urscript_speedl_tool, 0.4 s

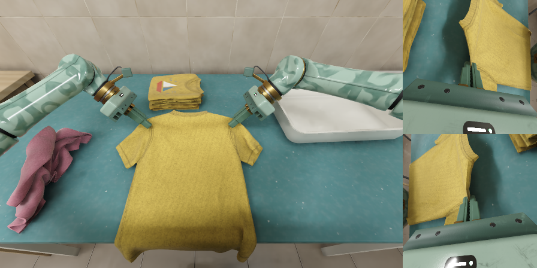R 101 356 361, -67 73 -15, 1 20 98, 3. L -172 355 357, 67 73 -14, 0 -20 -98, 3. Base. Head 0 49. Camera 418, 0 75 66, 100 0 0

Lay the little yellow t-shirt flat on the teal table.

speedl(in_tool([0.000, 0.000, 0.000, 0.00, 0.00, 0.00]), a=5) # right
rq_move(242) # right
speedl(in_tool([0.000, 0.000, 0.000, 0.00, 0.00, 0.00]), a=5) # left
rq_move(253) # left
set_base([0.014, 0.000, 0.000])
set_head([0.00, 0.00])
